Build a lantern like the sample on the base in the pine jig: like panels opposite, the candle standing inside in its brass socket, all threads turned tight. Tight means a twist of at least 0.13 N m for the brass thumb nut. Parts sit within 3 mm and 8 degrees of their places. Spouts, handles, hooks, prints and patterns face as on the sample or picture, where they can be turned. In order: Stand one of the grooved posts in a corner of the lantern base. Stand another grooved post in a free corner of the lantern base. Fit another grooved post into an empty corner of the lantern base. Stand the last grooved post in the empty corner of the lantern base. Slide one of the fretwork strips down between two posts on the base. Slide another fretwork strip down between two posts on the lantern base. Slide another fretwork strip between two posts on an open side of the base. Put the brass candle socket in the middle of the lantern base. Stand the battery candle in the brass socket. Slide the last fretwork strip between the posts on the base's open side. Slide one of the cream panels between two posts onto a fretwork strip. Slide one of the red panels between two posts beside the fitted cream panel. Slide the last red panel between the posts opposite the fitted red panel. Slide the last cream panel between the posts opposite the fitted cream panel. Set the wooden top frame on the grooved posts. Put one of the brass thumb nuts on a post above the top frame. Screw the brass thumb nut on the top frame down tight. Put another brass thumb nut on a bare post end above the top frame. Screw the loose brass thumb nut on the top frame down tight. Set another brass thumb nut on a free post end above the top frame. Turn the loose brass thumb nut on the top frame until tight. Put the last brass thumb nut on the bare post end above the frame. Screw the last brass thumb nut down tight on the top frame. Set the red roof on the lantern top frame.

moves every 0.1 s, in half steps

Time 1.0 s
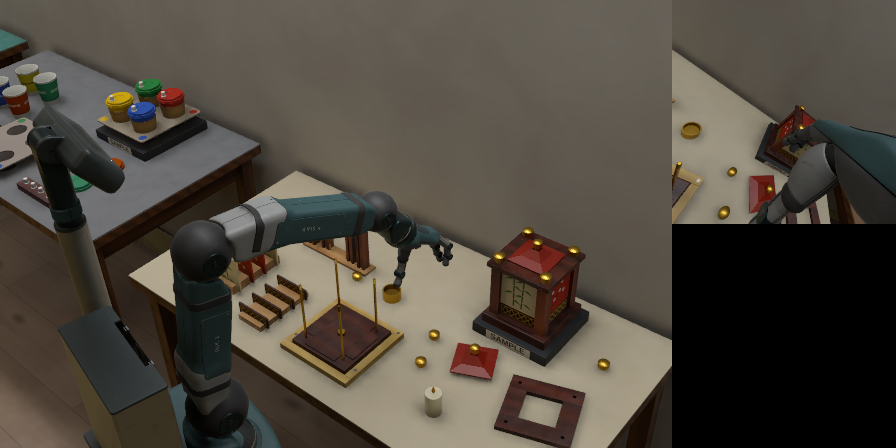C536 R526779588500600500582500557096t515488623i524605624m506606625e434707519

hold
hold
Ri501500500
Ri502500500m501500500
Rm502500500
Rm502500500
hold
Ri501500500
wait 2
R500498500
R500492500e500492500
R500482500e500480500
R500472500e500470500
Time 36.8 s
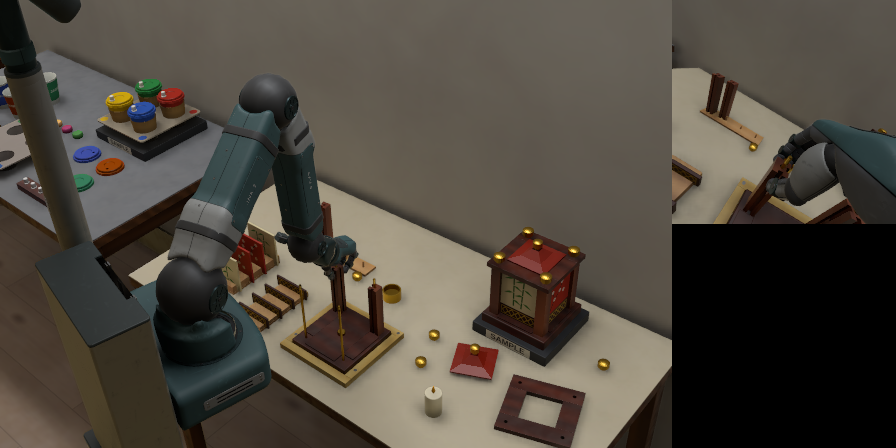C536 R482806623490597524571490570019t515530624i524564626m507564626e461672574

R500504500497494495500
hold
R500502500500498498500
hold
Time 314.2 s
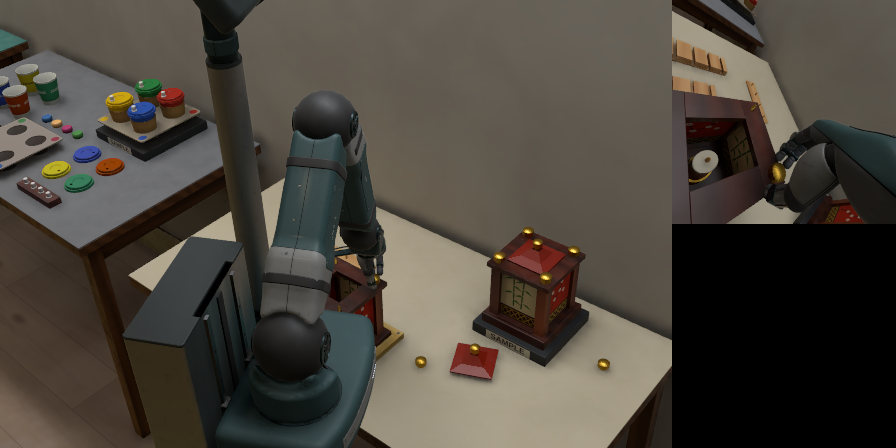C536 R503796604509600499515500599033t515522624i524571625m506571625e487663539

R492500499499452465500t500505500i500494500m500494500
R492500497501452462500t500511500i500489500m500489500
R493500495503454462500t500511500i500494500m500493500
R496500497503472476500t500503501i500494500m500495500
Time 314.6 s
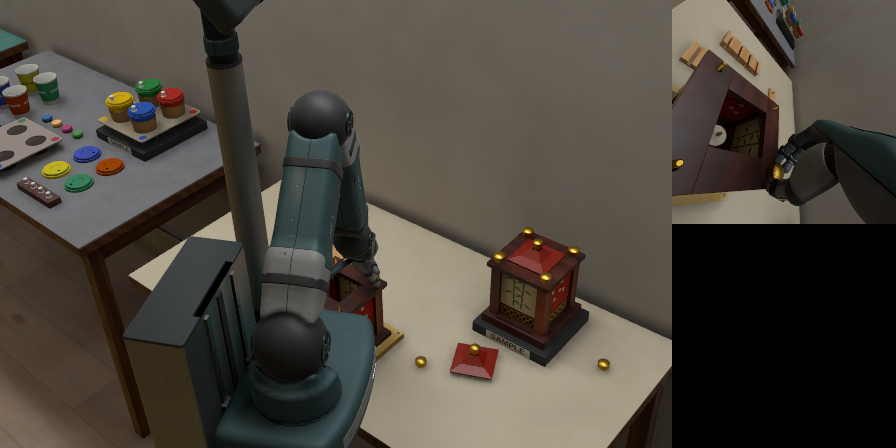C536 R502795604537592508478500597019t515530625i524564626m506563626e485663540

R498500500501494496500t500503499i499495499m500497499
R502500500497520518500t501514495i498489496m500492496
R506500501495538532500t503526490i498485495m500487494
R506500501497546536500t504528488i498485494m499487493
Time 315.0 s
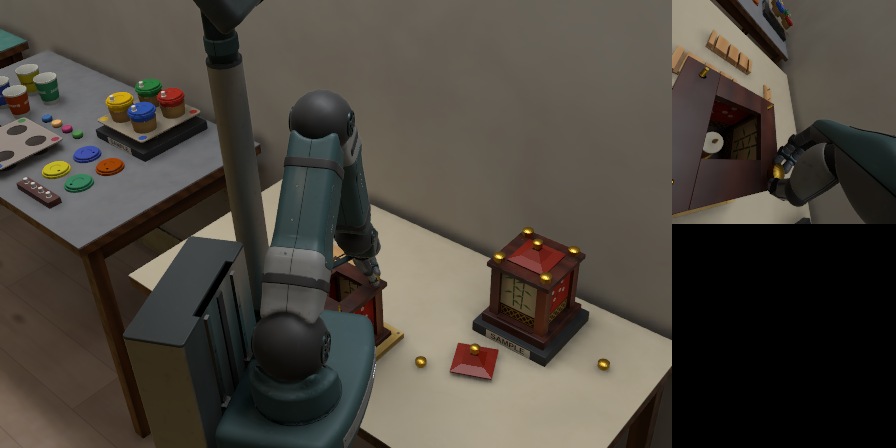C536 R502795604525597501494500600016t515531624i524562626m507561625e485663539

R506500501501548536500t504529488i497483494m499486493
R506500501503548535500
R506500499505548533500m500486494
R504500499510548532500m500487495
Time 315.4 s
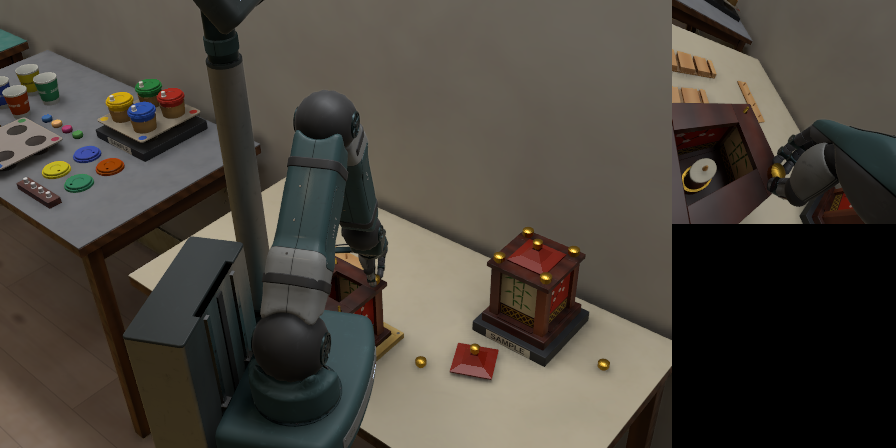C536 R503795604500600500529500596015t515531624i524562626m506561624e487663539

R505500497512548532500t503527489i497484494
R505500497514548530500t503526490i497485495m500488496
R503500496518546531500t503525491m500489496
R501500494524548532500t503521492i498487495m500490497
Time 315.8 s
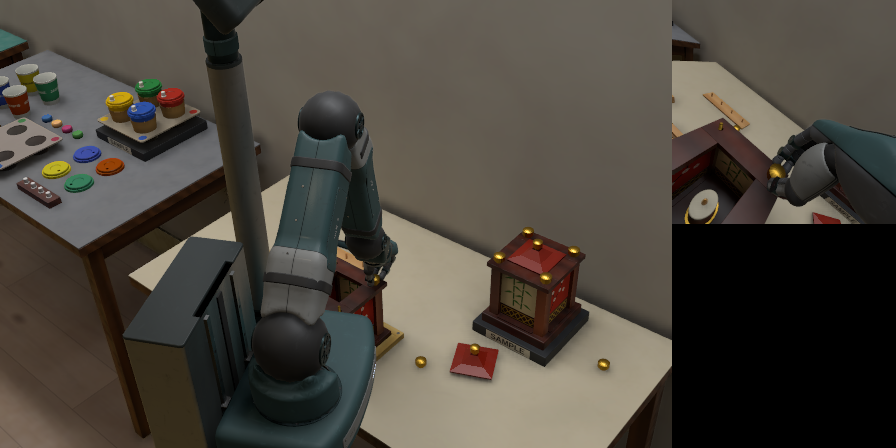C536 R503795604480597515560500580016t515531624i524562626m506561624e489664539

R501500494524544530500t503522492i498486495
R501500496516528518500t503521493i498487495m500490497
R498498500507510507500t503520493
Rt502517495i498489496m500492498
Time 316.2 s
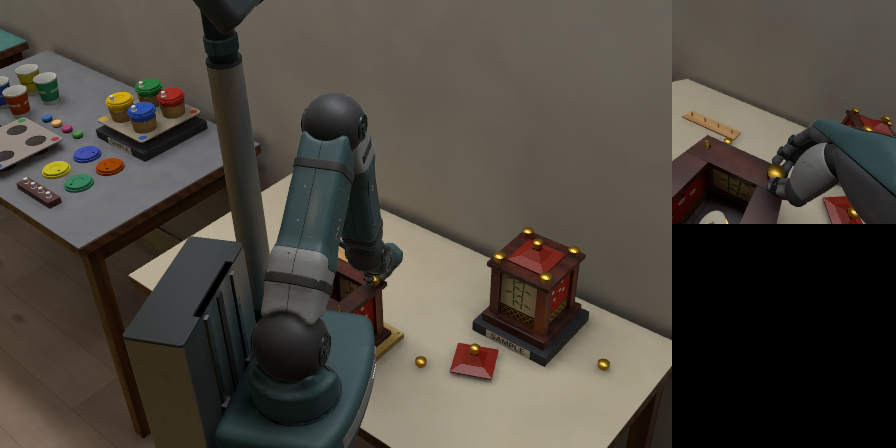C536 R503795603473592529573500569016t515530624i525562626m506561625e490665539

Rt502514496i498491497m500494498
Rt502512497i498493498m500495499
R496500501502502502500t501504499i499498499m500498499
R496500501500500500500t500499500i500501500m500501500
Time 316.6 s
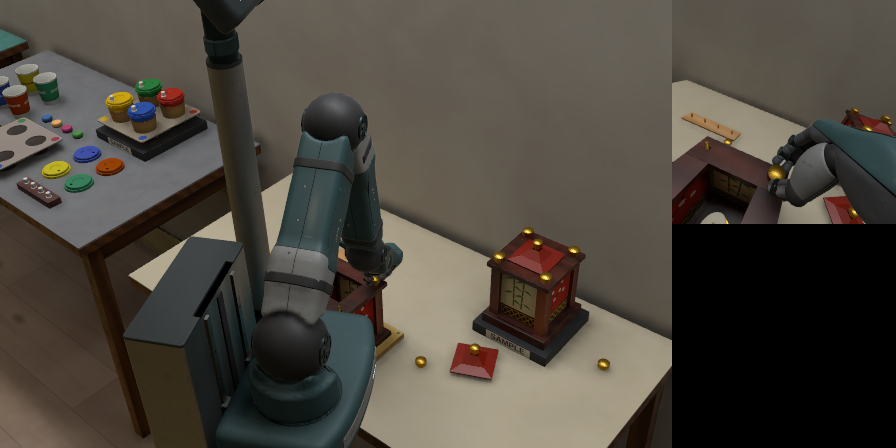C536 R503795603473592529573500568018t514529624i524562626m506561625e490665540

R495500503490482488500t501497500i500503500m500503500
R495500505477462474500t501496500i500505500m500505500
R493500505474452468500t501492500i500509499m500510500
R493500505478452469500t501495500i500507499m500508500
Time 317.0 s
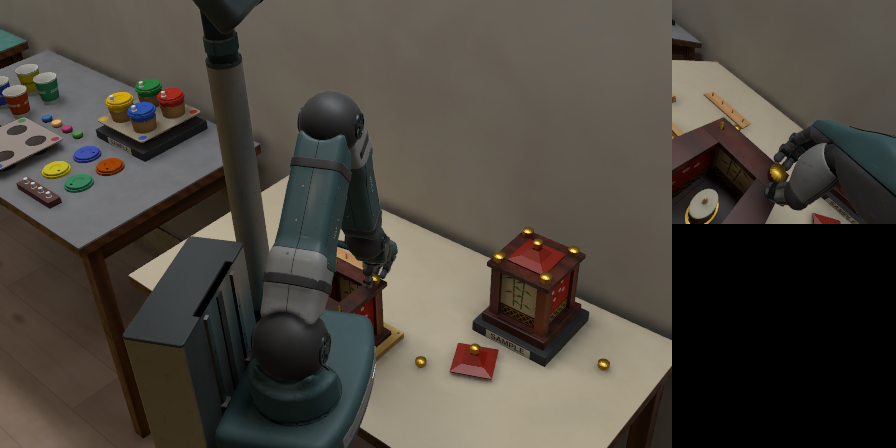C536 R503795604485598509552500585031t515523624i524570626m506569625e489664539

R493500505484452469500t500498500i500504499m500504500
R493500503488452470500
R494498501490452468500t500501500i500499500
R494498501492454469500
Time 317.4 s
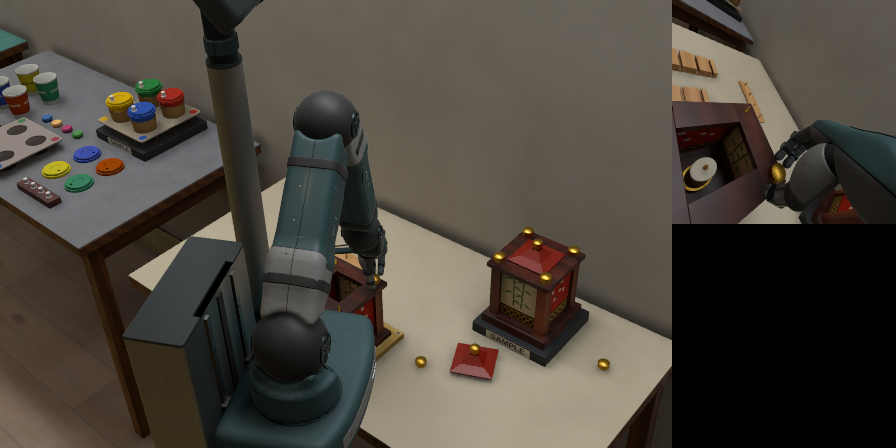C536 R503795604507600499519500598034t515522624i524571625m506571625e487663539

R494500499497454467500
R492500499499452465500t500506500i500495500m500495500
R492500497501452462500t500511500i500489500m500489500
R493500495503454462500t500503500i499499500m500499500
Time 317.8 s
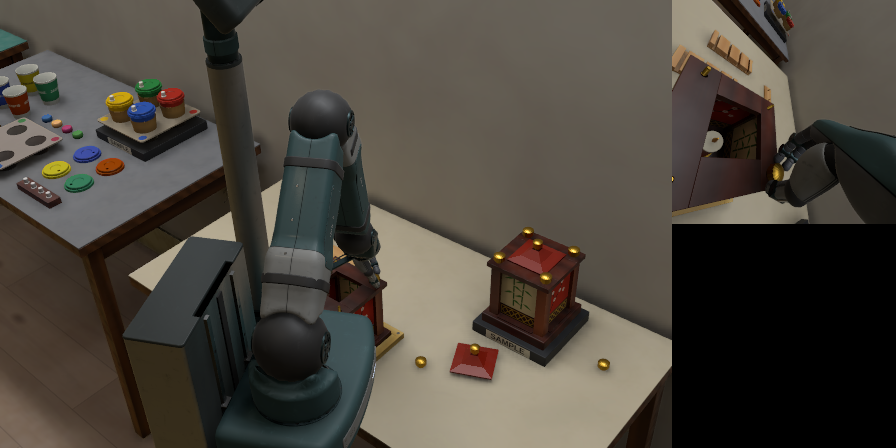C536 R502795604532595505485500599020t515529624i524564625m506564625e485663539

R494502497503472476500t501512497i499495499m500495498
R498502500501494496500t502522492i498490497m499491496
R502500502498520516500t503529488i498486495m499487494
R505498505495538532500m499488495
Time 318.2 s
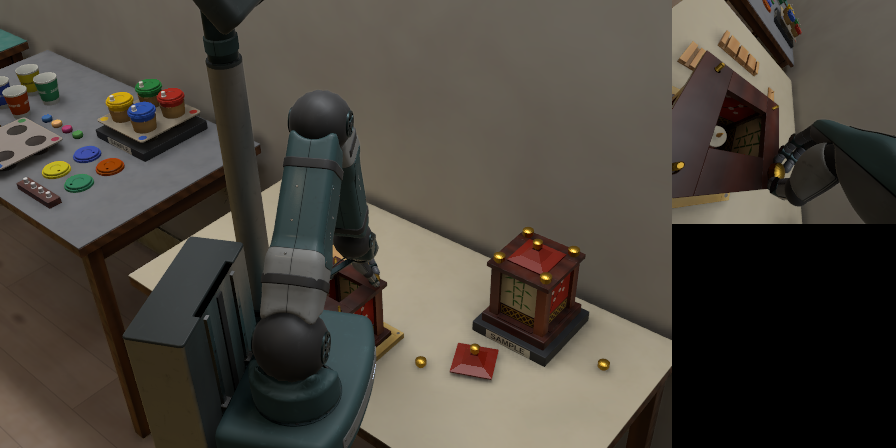C536 R502795604531595505486500599016t515532623i524563625m506563624e485663540

R507498505497546538500t503528489i498487496
R508498503501548536500
R508498501503548535500m500489496
R508500501505548533500
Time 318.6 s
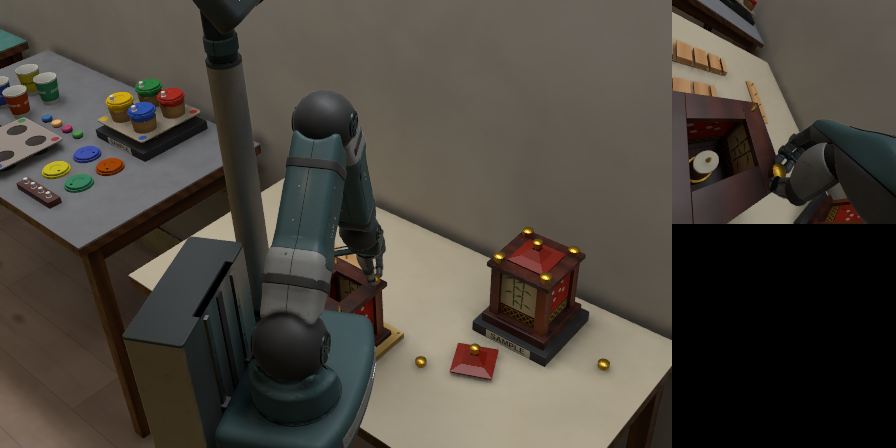C536 R502795604506600499520500598015t515532624i524563625m505562624e486663539

R506500501509548534500
R506500499512550532500
R506500499515548533500
R507500497518548531500
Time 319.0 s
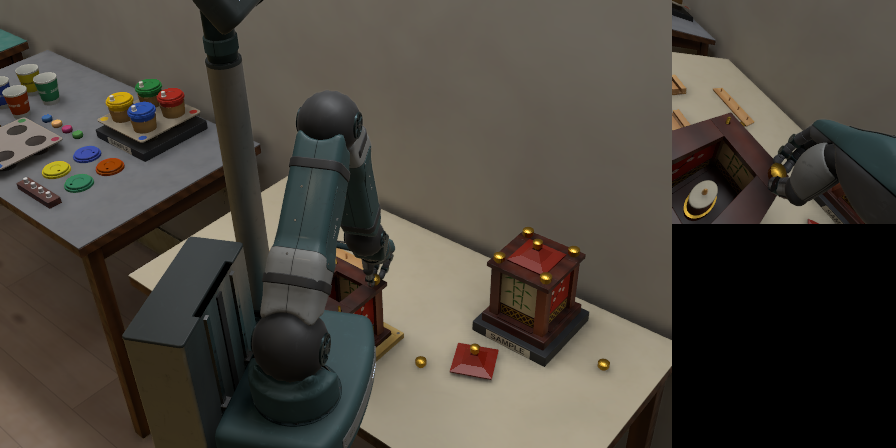C536 R503795604485598510552500585015t514532624i524563625m505562624e488663539

R505500495524548532500
R503500494526546532500t503521492i498490496m500492497
R502500498517530521500t501507498i499496499m500497499
R500500500505510507500t500499500i500501500m500501500
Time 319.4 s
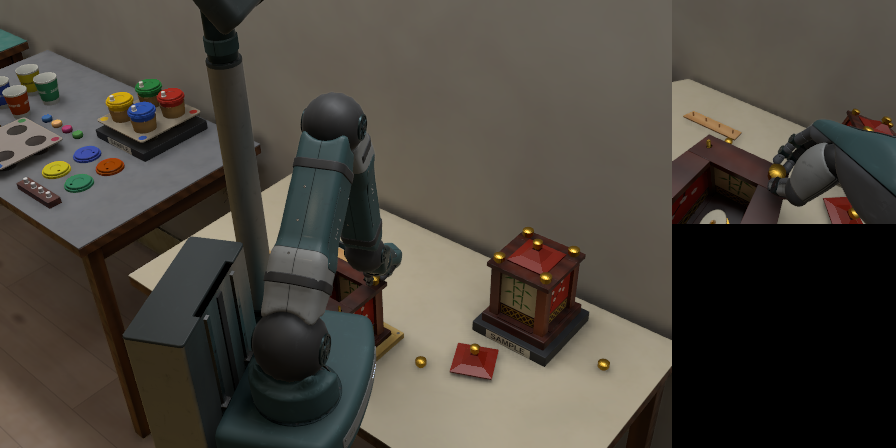C536 R503795603473592529572500569017t514531624i524564625m505562624e490665540

R497498504490484488500t500497500i500503500m500503500
R497498508477462474500t500496500i500505500m500506500
R495500507476454468500t501492500i500507500m501509501
R495500505480452469500t501492500i500505500m501505501
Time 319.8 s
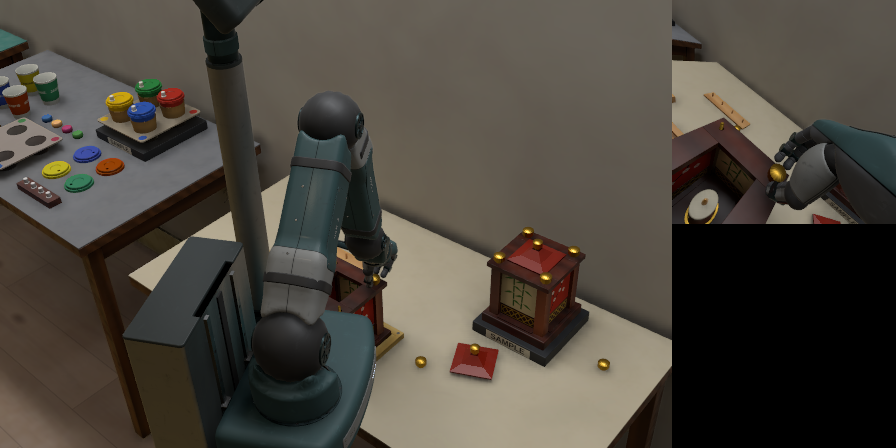C536 R503796604485598510552499585030t514524624i524570625m506570624e489664539

R493500503482452469500t501495500i500502500m501502501
R493498503486452470500t500499500
R494500501490454468500t500501500m500500501
R494500501492454469500
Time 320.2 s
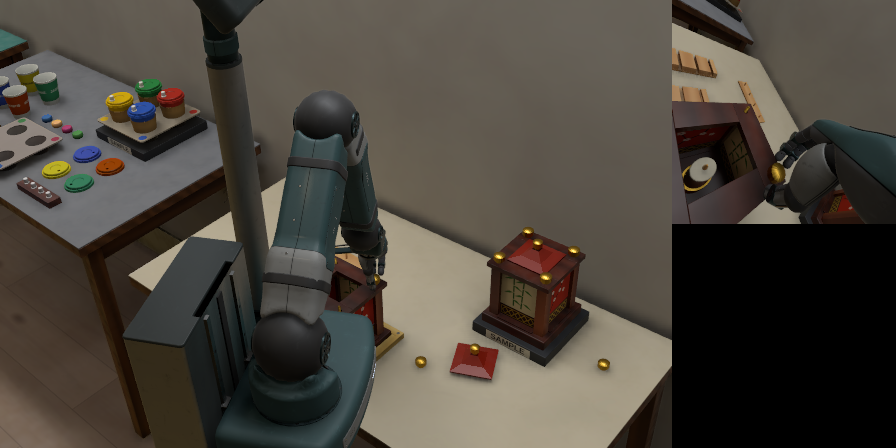C536 R503796604507600499520500598034t515522624i524571625m506571625e487663539

R492500499495454467500
R492500499499452465500t500505500i500494500m500494500
R492500497503452462500t500511500i500489500m500489500
R493500495505454462500t500511500i500492500m500495500
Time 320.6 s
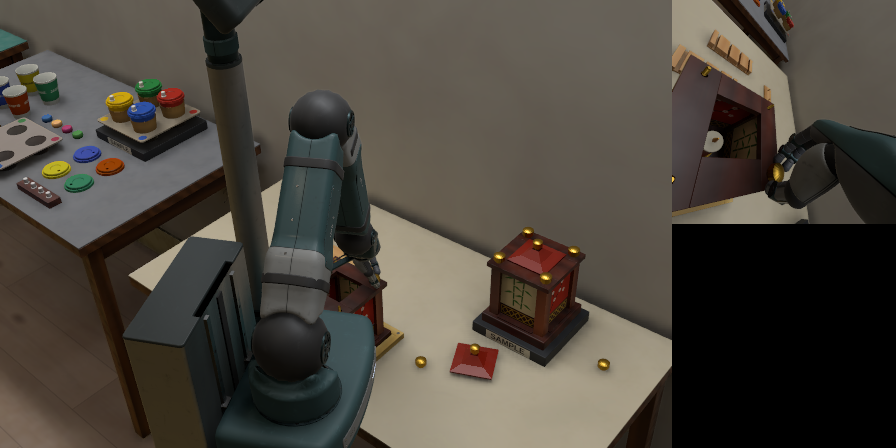C536 R502795604532595506485499599020t515529624i524564626m506564626e485663539

R494500497503472476500t500503501i500494500m500494500
R498502498501494496500t500503499i499496499m500497499
R502500500497520518500t502515495i498490497m500491496
R506500501495538532500t503526490i497486495m499487494
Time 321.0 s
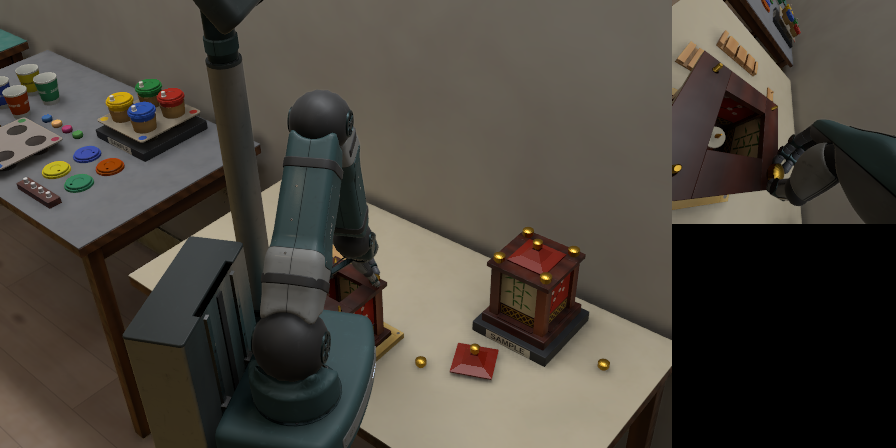C536 R502795604534594507482499598017t515530624i524563626m506562626e485663540

R506500501497546538500t504527489i498485494m499487493
R506500501499544534500t503525491i498485495m499487495
R504500501499528520500t503521493i498487496m500488496
Rt503524491i497486495m500488495
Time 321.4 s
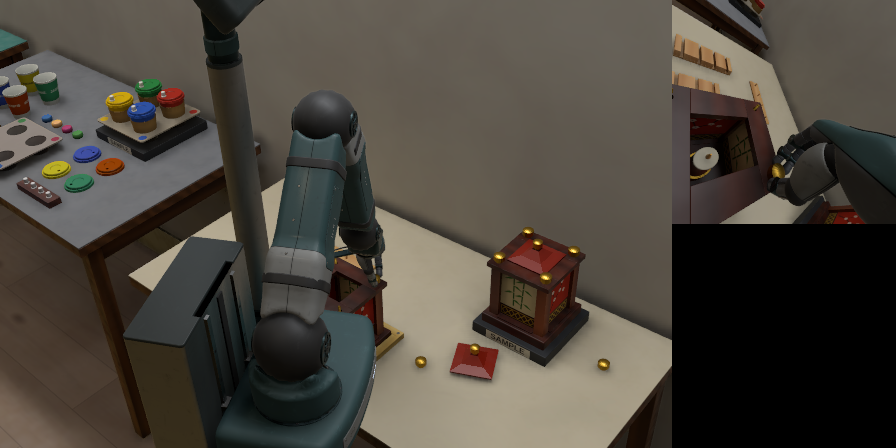C536 R503795604513599499511500599015t515531624i524562626m505561625e486663539

R500500498500502502500t503526490i497485495m500487495
Rt503525490m500488495
Rt502523491i498486495m500489495
R498502500502502502500t502521492i498487495
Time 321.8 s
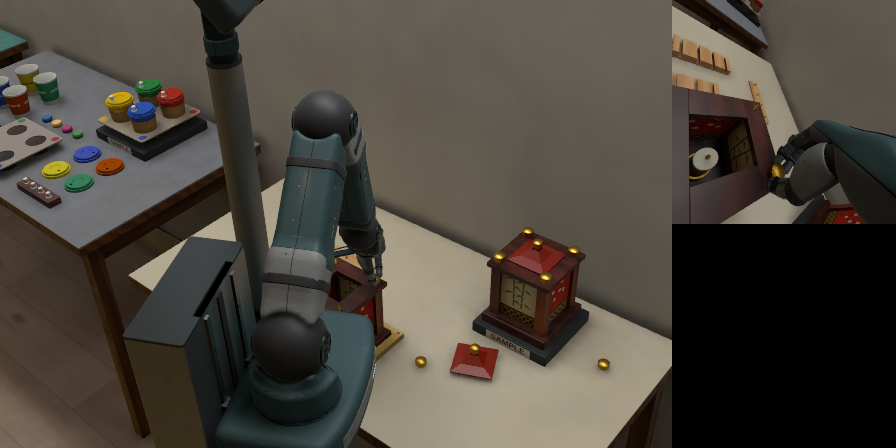C536 R503795604512599498512500599015t515531624i524562626m506561625e486663539

R500502500502518512500t502520493m499490496
R502500498504536525500i497488496
R505500497508546531500t502522492
R505500497512548532500t502523492
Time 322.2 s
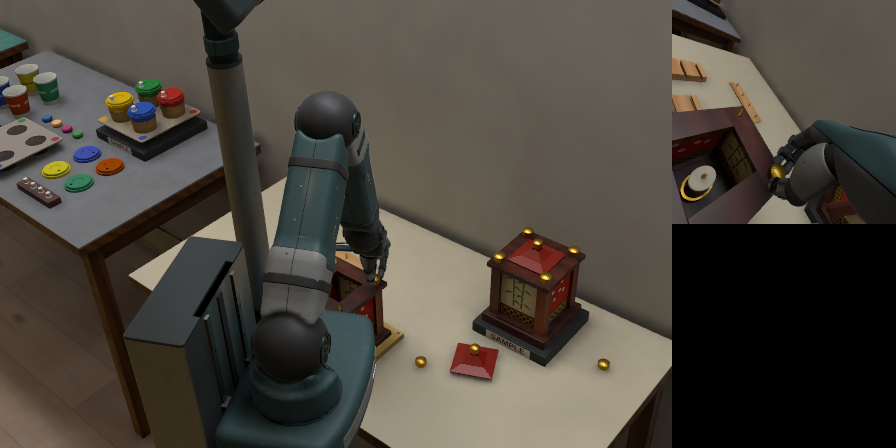C536 R503795604494600502537500593015t515531624i524562626m505560625e487663539

R505500495515548533500
R503500494518548531500i498486495
R503500494522548531500
R501500494524544530500t502517494i498490496m500492497
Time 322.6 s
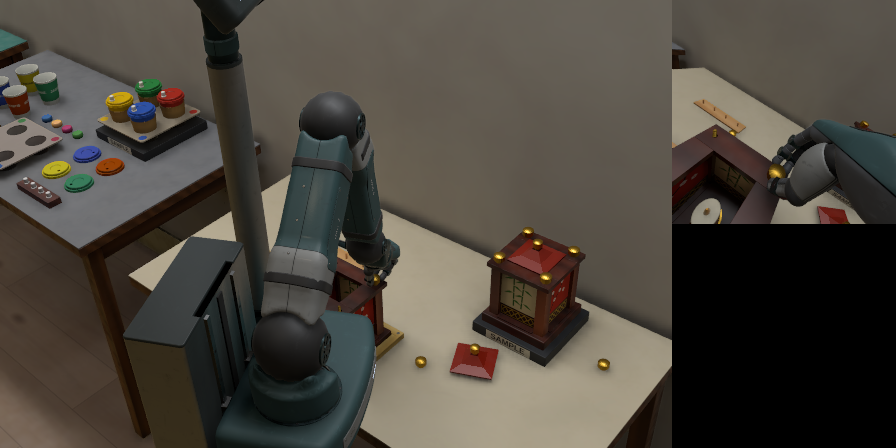C536 R503795604476595522567500575015t515531624i524562626m505561625e489664539

R501500496517528521500t501506498i499497499m500497499
R498500500507510507500t500499500i499501500m500501500
R495498503490484488500t500497500i500503500m500503500
R495498505477462474500t500496500i500505500m500505500
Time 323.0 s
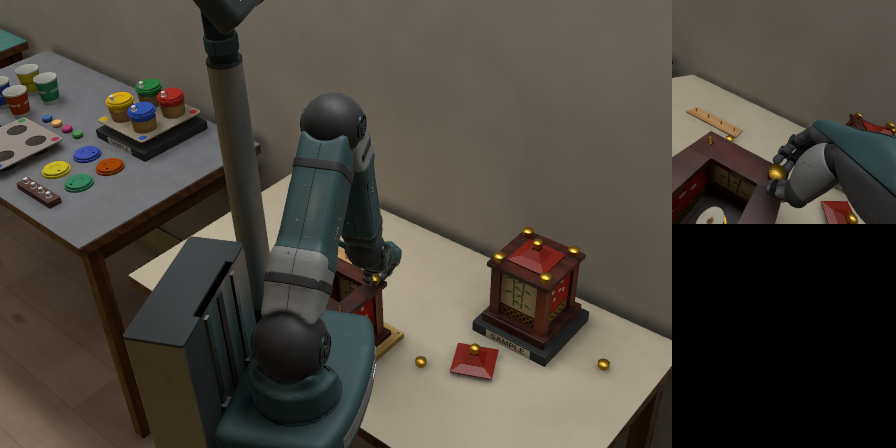C536 R503795604476595522566500575021t515528624i524565626m505563624e490664539

R493500507476452468500t500492500i500510499m501510500
R493500505480452469500t500495500i500506499
R493500503482452469500m501504501
R493498503486452470500
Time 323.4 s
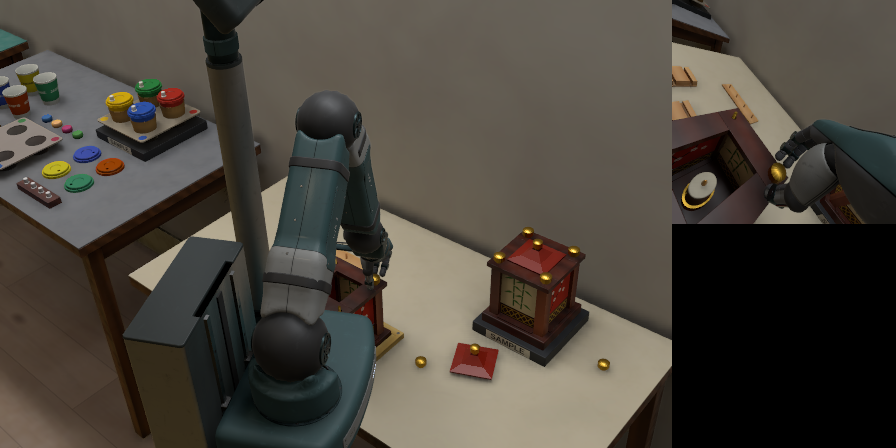C536 R503796604495600502536500593034t515522624i524572625m506571625e488663539

R493498503490452468500
R494500501492454469500
R494500499497454467500
R492500499499452465500t501505500i500495500m500494500
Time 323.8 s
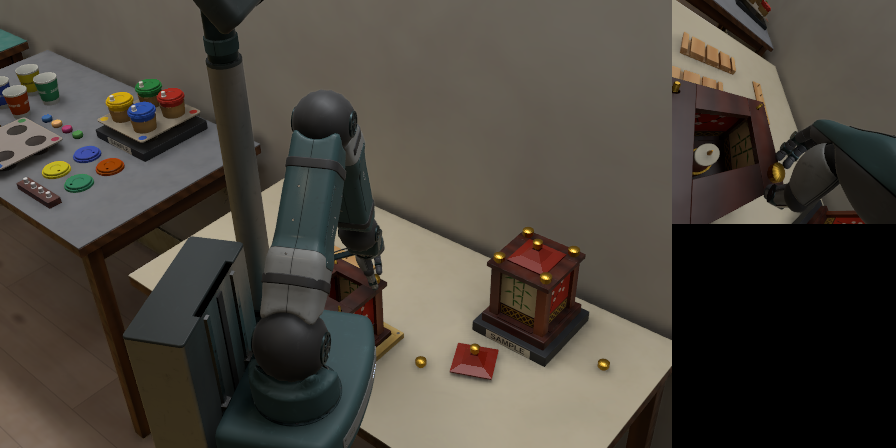C536 R503795604519598500502500600033t515522624i524571625m506570625e486663539

R492500497501452462500t501511500i500489500m500489500
R493502495503454462500t500511500i500489500m500495499
R494500497503472476500t500503500i500495500m500494499
R498500500501494494500t500503499
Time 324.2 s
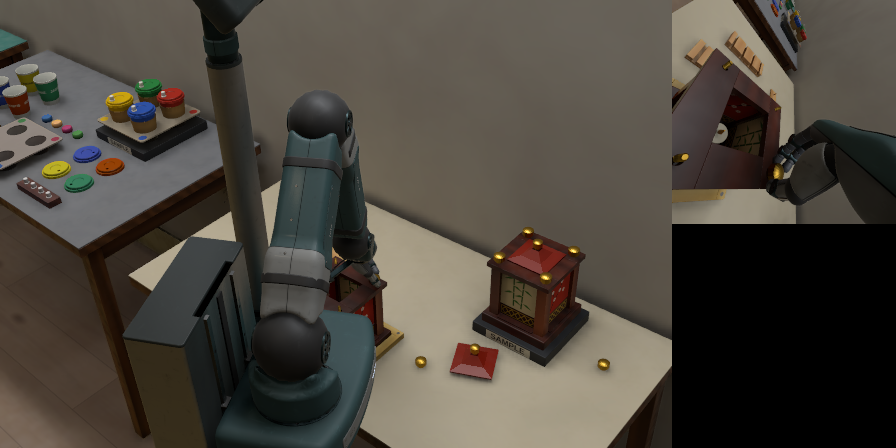C536 R502795604538592509477500597019t515529625i524564626m506563626e484663540

R502500500498514512500t502515495i498492497m500491497
R504500501497526522500t503526490i497487495m499487494
R504500501496530526500t503522492i498489496m499489495
R504498501498532526500t503522492
